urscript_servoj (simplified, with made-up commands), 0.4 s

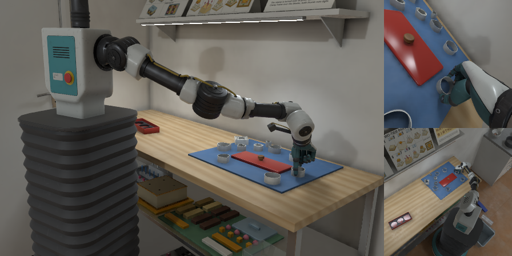R joints 14 64 47 90 -57 -52, 361 -709 31, 0 0 -100, 100 5 0, 31, tips 15 15 124, 15 79 126, 6 43 74, -9 40 66, -21 39 59. Torso joints 403. Base. Camera -915 -1019 500, 83 50 -25, 52 -85 1
servoj([0.2417, 1.1165, 0.8173, 1.5731, -0.9898, -0.9015])
rq_move(173)
set_thumb([0.015, 0.015, 0.124])
set_index([0.015, 0.079, 0.126])
set_middle([0.006, 0.043, 0.074])
set_ring([-0.009, 0.040, 0.066])
set_little([-0.021, 0.039, 0.059])
set_torso([0.403])
set_base([0.000, 0.000, 0.0000])

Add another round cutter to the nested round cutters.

servoj([0.2256, 1.1317, 0.8404, 1.5838, -0.9891, -0.8829])
rq_move(217)
set_thumb([0.015, 0.021, 0.123])
set_index([0.015, 0.072, 0.125])
set_middle([0.006, 0.043, 0.071])
set_ring([-0.009, 0.040, 0.063])
set_little([-0.021, 0.039, 0.056])
set_base([0.000, 0.000, 0.0001])
